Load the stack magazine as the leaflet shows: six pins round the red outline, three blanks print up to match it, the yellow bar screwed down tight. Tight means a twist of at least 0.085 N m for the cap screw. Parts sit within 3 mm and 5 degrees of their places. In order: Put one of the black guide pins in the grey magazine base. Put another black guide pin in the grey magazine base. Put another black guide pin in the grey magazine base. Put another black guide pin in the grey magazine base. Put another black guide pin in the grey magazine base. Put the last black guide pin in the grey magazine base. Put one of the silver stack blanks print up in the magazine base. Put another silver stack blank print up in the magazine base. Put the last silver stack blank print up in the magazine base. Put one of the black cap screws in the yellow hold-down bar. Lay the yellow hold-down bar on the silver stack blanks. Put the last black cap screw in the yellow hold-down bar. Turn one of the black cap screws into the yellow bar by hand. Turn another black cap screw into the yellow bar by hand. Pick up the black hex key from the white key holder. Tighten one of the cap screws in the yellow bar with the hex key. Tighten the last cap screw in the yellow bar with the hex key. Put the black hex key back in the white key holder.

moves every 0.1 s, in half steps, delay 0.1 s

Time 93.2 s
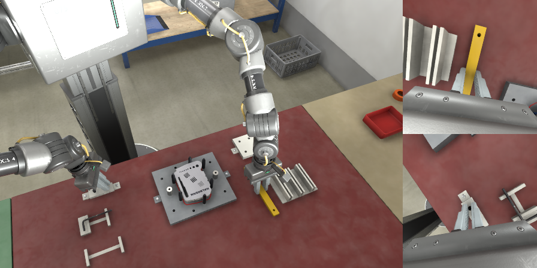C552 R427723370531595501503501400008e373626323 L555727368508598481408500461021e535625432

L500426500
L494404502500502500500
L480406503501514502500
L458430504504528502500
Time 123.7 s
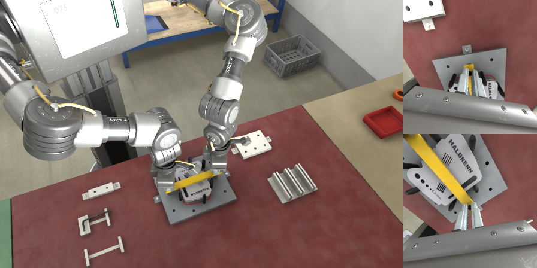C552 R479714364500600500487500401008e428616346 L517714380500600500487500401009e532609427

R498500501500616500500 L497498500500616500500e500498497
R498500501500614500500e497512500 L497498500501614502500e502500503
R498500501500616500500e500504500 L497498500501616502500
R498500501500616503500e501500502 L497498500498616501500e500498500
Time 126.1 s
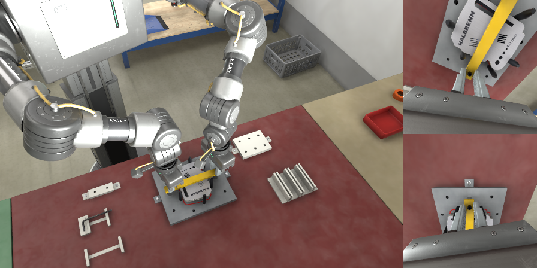C552 R479714364500600500428500569018e429614347 L516714380500600500428500569019e534612429

R500500500500386500500e514468512 L501500502500384500500
R500500500502384499500 L500500500502384499500
R500498500502384499500 L500500500502384499500
R498500501500384500500 L498500501500386500500
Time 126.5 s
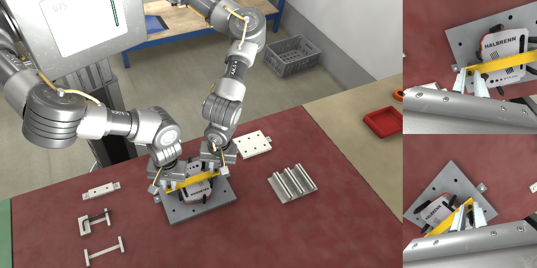C552 R479714364499600501400500491018e432608349 L516714380500600501400500491019e535618431

R500500500499386498500e509480506 L500500500499386498500
R500500500500386497500e500494500 L500500500499386498500e502506503
R500500500502386499500e498500494 L500500500500386500500
R499498498502384499500e500498500 L499498498500384500500e500498500
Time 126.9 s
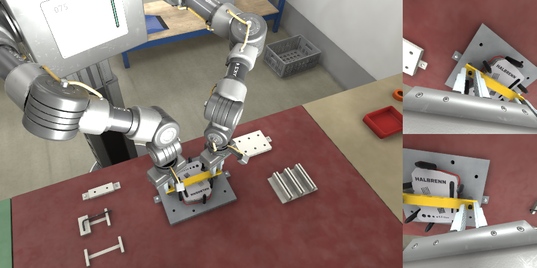C552 R479714364500600500433500426018e433606350 L517714380500600500433500426019e535621432

R497500500500384500500e500500500 L497502500500384500500e498502497
R500500500500384500500e500502500 L500498500500384500500e499496498
R501500502500386500500e501500502 L500500500500384500500e498498497
R501500502502384499500e500500500 L500500500500384500500e500500500
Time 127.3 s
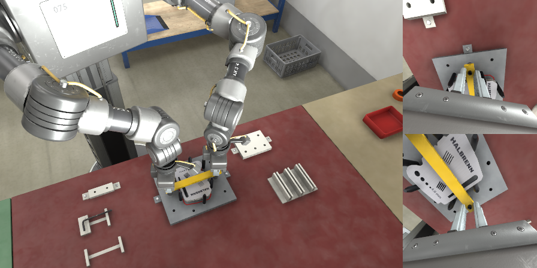C552 R479714364500600500511500401018e433606350 L516714380500600500511500401019e535621432

R498500501502384499500e498502497 L498500501500384500500e501498502
R499500498502386499500e498502497 L500498500500386500500
R500500500500386500500e501498502 L499498498500386500500e498500497
R500500500500384500500e500500500 L498502501500384500500e499500498
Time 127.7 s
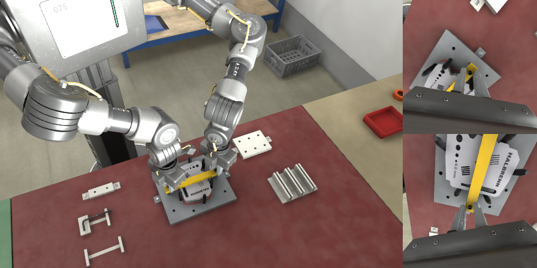C552 R479714364500600501581501442018e433606350 L516714380500600500582500443019e535622432

R501498502500382500500 L500500500500384500500e500494500
R500500500502400499482 L500500500500400500481
R500498500500480500500 L500498500500480500500
R498500501500564500500 L500500503500564500500
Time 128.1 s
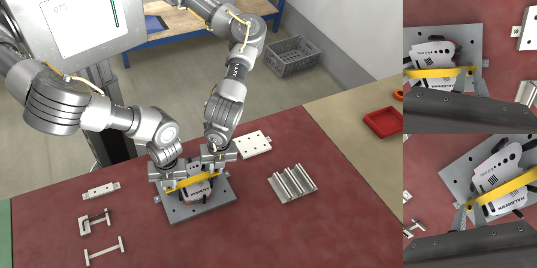C552 R479714364499600500599500512018e434604351 L516714380500600500599500512015e535622432

R500500500500608500500 L497498500500608500500e498470494
R500500500500618500500 L497498500500616500500
R500500500500616500500 L497498500500616500500
R500500500500616500500 L498498501500616500500e494470489
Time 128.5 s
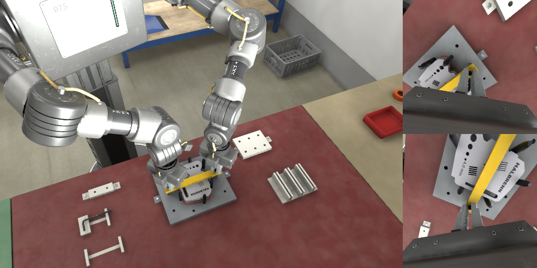C552 R479714364500600500574501432009e431610348 L516714380500600500574500432009e535616430

R500500500498616501500 L498498501500616500500
R498500501498614501500 L498498501500614500500
R498500501500616500500 L500498500500616500500e489470486
R498500501500616500500 L499498498500616500500
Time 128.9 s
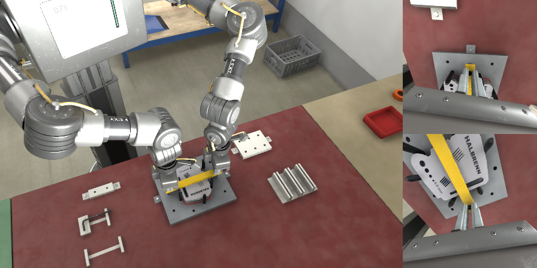C552 R479714364500600500498500400009e428617346 L516714380500600500498500400009e533610428

R498500501500616500500 L499498498500616500500
R498500501500616500500e496518498 L499498498499616498500e494484495
R498500501501614502500e500504500 L499498498499614498500e500498500
R498500501501614502500e504500502 L499498498500614500500e504502505
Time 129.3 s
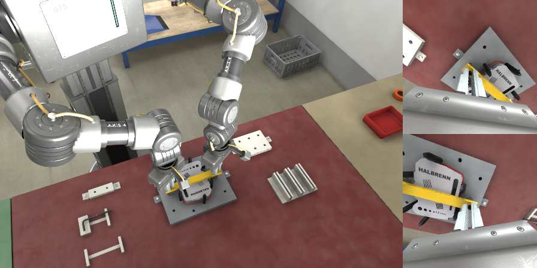C552 R479714364500600500430500428009e427621345 L516714380500600500430500428009e531607426

R498500501498616501500 L499498498500614500500e502500499
R498500501498616501500e501502502 L499498498500614500500e501500502
R498500501500616500500e500498500 L499498498498616501500e504500505
R500500503500616500500e500498500 L499498498500616503500e501500502
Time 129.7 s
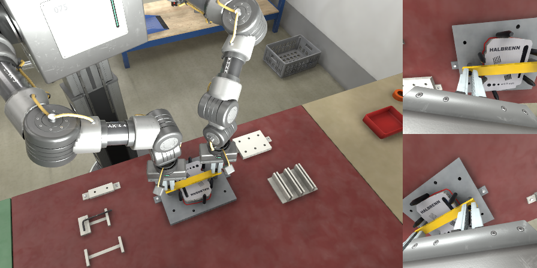C552 R479714364500600500400500505009e427621345 L516715380501600501400501504009e531607426

R500500503501616502500e501498502 L499498498500616500500e500500500
R500500503501614502500e501502502 L497498500500614500500e501502502
R501500502500614500500e500498500 L497498500500614500500
R501498502500614500500e500500500 L497498500500616503500e500496500
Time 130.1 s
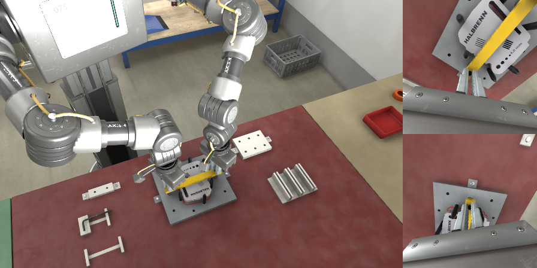C552 R479714364499600500438500579009e427621346 L517715380501600501437500578009e531607426

R501498502500614500500e500500500 L497498500501614502500
R500498500500608500500e503500500 L497498500500608500500
R500498500500568500500 L497498500500568500500
hold
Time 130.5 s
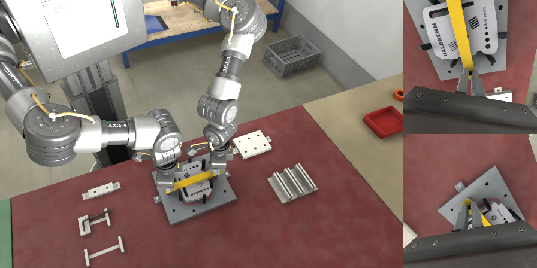C552 R478714364499600500514500599009e427621346 L517715380501600500514500599009e529604425

hold
L497496500498500501500
hold
hold
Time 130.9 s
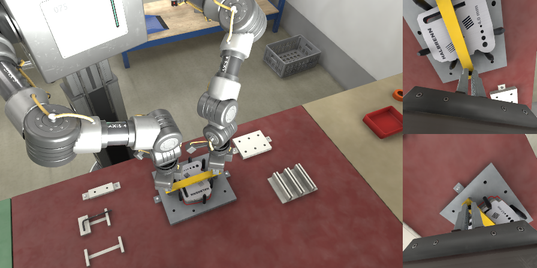C552 R478714364499600500516500599009e427621346 L517715380500600500517500599009e529604425

R500498500499454498510 L497498500500452500510
R500498500500406497500e508472501 L497498500500404500500
R501498502502384499500 L497498500498382501500
R500498500500384500500 L501498502500382500500
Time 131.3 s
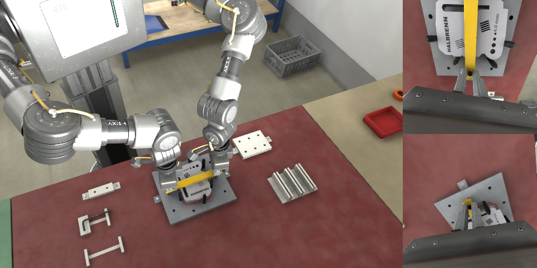C552 R479714364500600500473500596017e427619346 L516714379500600500473500596019e531606426

R500500500500386500500 L503500500500384500500
R498500501500384500500e512468509 L500500500500384500500
R500500500500384497500 L498500501500384500500
R500500500502386499500 L500500500500386500500
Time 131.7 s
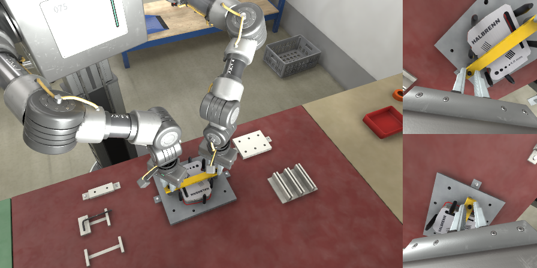C552 R479714364499600500410499543019e430612347 L516714380500600500410500543019e533612428

R498500501500386500500e516466515 L500502500500386500500
R500498500499384498500e512474509 L500500500500384500500
R500498500502386499500 L501500502500384500500
R500500500502384499500e502494499 L500500500500384500500
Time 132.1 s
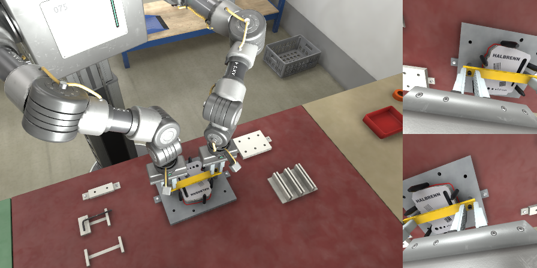C552 R479714364500600500413500451019e433605350 L516714380500600500413500450019e535620431

R497502500500384500500e498506497 L498500501500386500500e502510503
R497500500500386500500 L499498498499386498500e501500502
R500498500502386499500e501496502 L499498498500386497500e496496495
R501498502502384499500e498504497 L498500501500384500500e499500498
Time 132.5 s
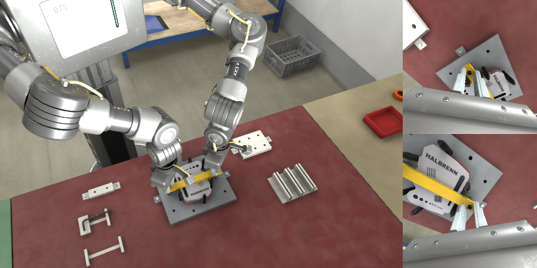C552 R479714364499600500480500402019e433605350 L516714380500600500480500402019e535621432

R500500500500386497500e499502498 L500500500500384500500e500500500
R500500500499386498500e500498500 L500500500500386500500e499500498
R500500500500384500500e500502500 L500500500500386500500e499500498
R500500500500384500500e500500500 L500498500500384500500e499500498
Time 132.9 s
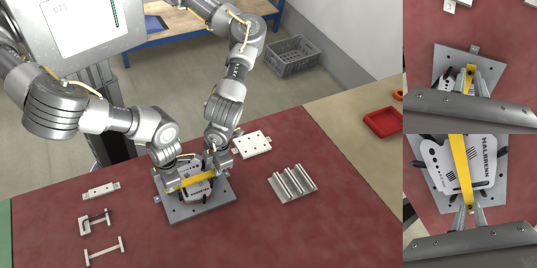C552 R479714364500600500551500414019e433605350 L516714380500600500551500414019e535621432

R500500500502386499500e500498500 L498500501500384500500e499502498
R498500501502384499500e499500498 L498500501500384500500e500498500
R500500500500384500500 L500500500500386500500e500498500
R500500500500400500481e509486508 L500498500500400500481e501496502
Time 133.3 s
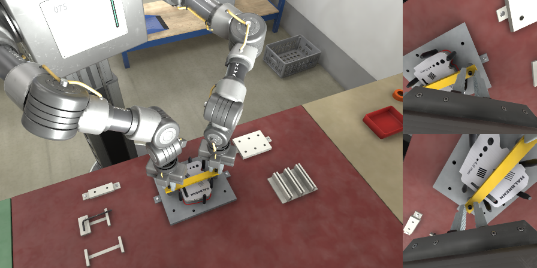C552 R479714364500600500600500493019e433604351 L516714380500600501600500493019e535621432

R500498500500480500500 L500500500500480500500
R498498501500564500500 L500500500500564500500
R500500500500606500500 L497500500500606500500e497472492
R500500500500616500500 L497500500500616500500
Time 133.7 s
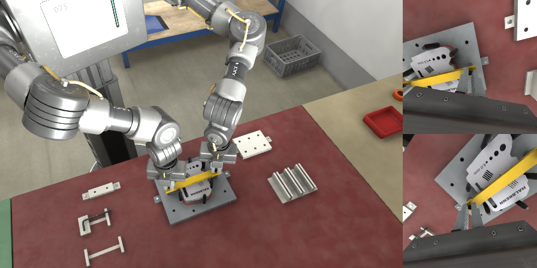C552 R479714364500600500598500480009e433605350 L516714380500600500598500480009e535620431

R500500500500618500500 L497500500500616500500
R500500500500616500500 L497500500500616500500e493472490
R500500500500616500500 L497500500501616502500
R500500500500616500500 L497500500501616502500
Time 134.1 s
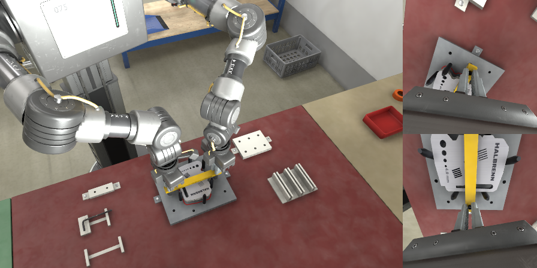C552 R479714364500600500549500413009e430612347 L516714380500600500549500413009e534613429

R500498500500616500500 L497500500500616500500e488470487
R500498500500616500500 L497500500498616501500
R500498500500614500500 L497500500500614500500e492486493
R498498501500616500500e499516498 L497500500500616500500e501498502
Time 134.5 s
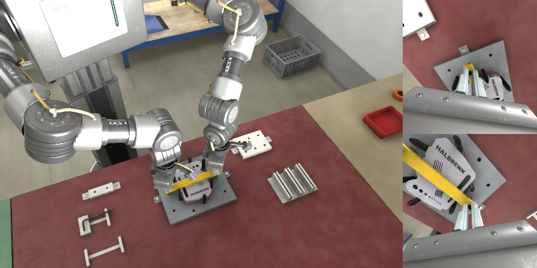C552 R479714364500600500466500406009e427618346 L516714380500600500467500406009e532607427

R498498501500616500500e499506498 L497500500500616500500e502502503
R498498501500616500500e499496498 L497500500498616501500e502498503
R498498501501616502500 L497500500500614503500e503500500
R498498501501614502500e501500502 L497500500501614502500e501498502
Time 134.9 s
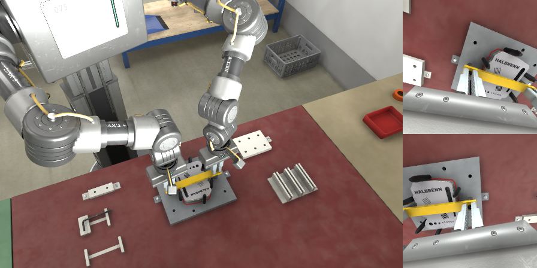C552 R479714364500600500407500463009e427621345 L516714380500600500407500463009e531607426

R500498500498616501500e501500502 L497500500500616500500e499502498
R500498500498614501500e501498502 L497498500500614500500e500504500
R500498500500614500500e500498500 L497498500500614500500e502500503
R500498500500616500500e500498500 L497498500500616503500e502498503
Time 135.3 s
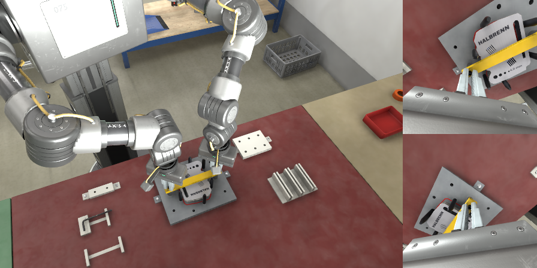C552 R479714364500600500411500545009e427621345 L516714380501600501411500545009e531607426

R500498500500616500500e504498502 L497498500501616502500e502498503
R500498500500616500500e500502500 L497498500500616500500e501502502
R500498500500616500500e500500500 L497498500500616500500e500496500
R500498500500608500500e500502500 L497498500501608502500
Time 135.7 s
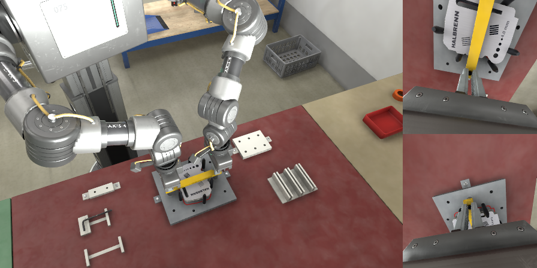C552 R479714364500600500486500599009e427621345 L517714380501600500485500599009e531607426

R500498500500570500500 L497498500501568502500
L497498500500524500500
R498498501500504500500
hold
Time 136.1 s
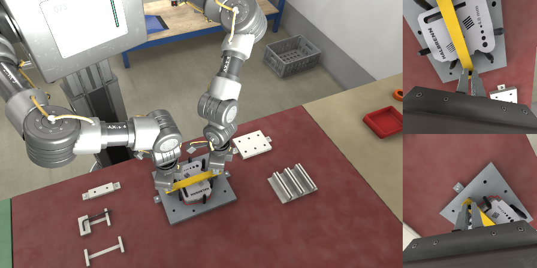C552 R479714364500600500516500599008e426622345 L517714380501600500516500599009e530605425

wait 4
R496496501
hold
hold
R496496501500500500510 L497498500500500500510
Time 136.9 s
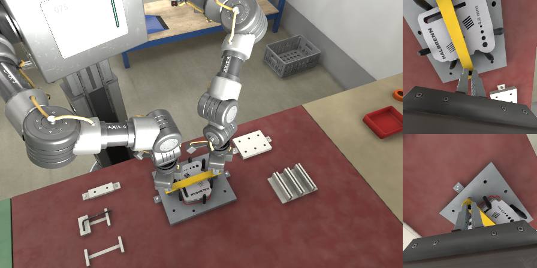C552 R479714364500600500516500599008e426622345 L517714380500600500516500599009e530605425

hold
hold
hold
hold
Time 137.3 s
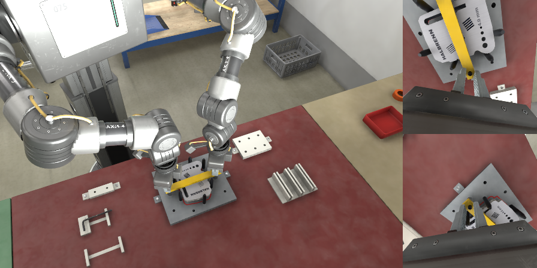C552 R478714364500600500516500599018e426622345 L516714380500600500516500599019e530605425

L503500500
R501498502 L503498500
R500484500e507480500 L501482502
R493470498500498500495e500460493 L498462501498498501505
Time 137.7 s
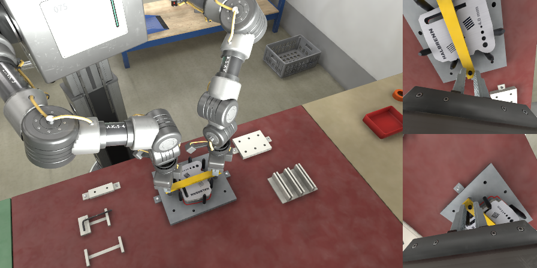C552 R478712364500600500516500599018e426620345 L516713380500600500516499599019e530604426

R464470485489486496500e475456473 L492440499500494503500
R432480469478472491500 L482426499499484506500
R403498453470462490500 L472428499501464512500
R387512445466456491500 L463438497503448518500
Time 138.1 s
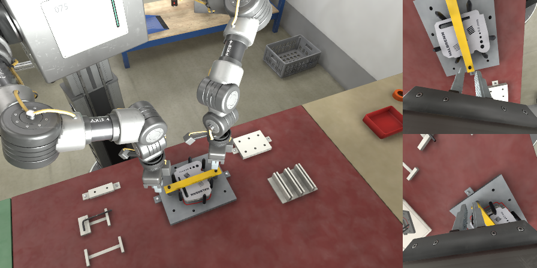C552 R466708358506599487499514599013e417613337 L513699380496600499502501600024e533595429

R383518443461454494500 L458448497503440520500
R386518448459456495500e439506471 L455452496504440522500
R392520458462460499500 L456452498507440522500
R399524471466466501500 L454450499510438523500
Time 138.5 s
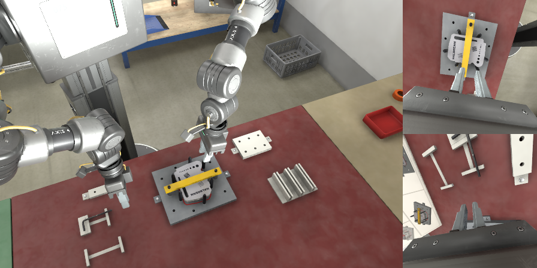C552 R444712348517592465472538588013e405614331 L505689379483598498464496593024e536594433

R416528490478480501500 L453450497513440520500
R431530504 L452450496514442522500
R452526509 L455450496517442522500
R472518509 L456450498518442524500
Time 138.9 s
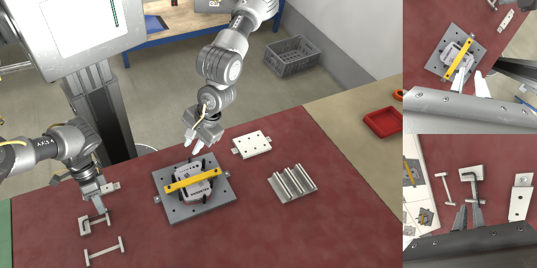C552 R427718346522587456462549579013e397621328 L495679378469595496430480568024e539594436

R488508507 L456448498521442524500
L456450498523444525500
L453448497523444525500
L453448497526446525500
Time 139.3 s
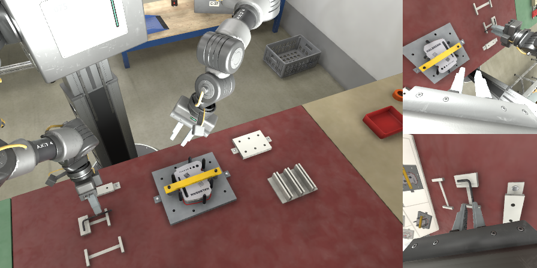C552 R424719347521587456462549579013e396624328 L486668377455589494414458529024e541595438

L454448499529448526500
L455448496531448525500
L455448496533448525500
L455448496535450527500
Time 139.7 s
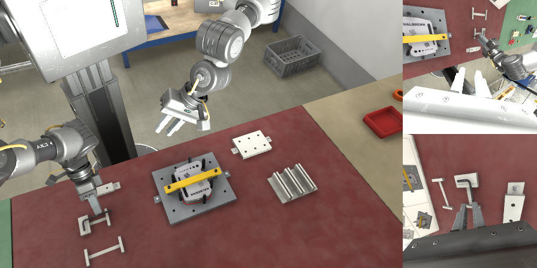C552 R424719347521587456462549579013e396624328 L475655377441580492422441480024e543599439

L456450498533454525500
L462454499532460523500
L472466499525472517500
L482478499516482511500
